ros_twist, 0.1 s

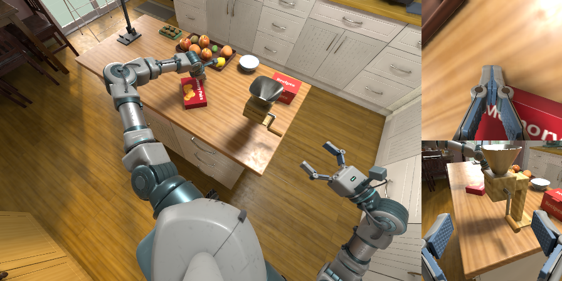R 425 -52 732, 18 98 -7, 98 -18 3, 96. L 568 587 525, 47 20 -86, -39 -83 -40, 0. Base. Head 44 63. Camera 69 44 1200, 32 31 -90, 70 -72 0

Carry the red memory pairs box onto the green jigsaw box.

right_twist: {linear: {x: 0.000, y: 0.000, z: 0.000}, angular: {x: 0.00, y: 0.00, z: 0.00}}
right_gripper: {position: 0.096}
left_twist: {linear: {x: -0.101, y: 0.120, z: -0.003}, angular: {x: -0.33, y: -0.06, z: 0.61}}
left_gripper: {position: 0.000}
cmd_vel: {linear: {x: 0.000, y: 0.000}, angular: {z: 0.00}}
head: {pan: 0.00, tilt: 0.00}
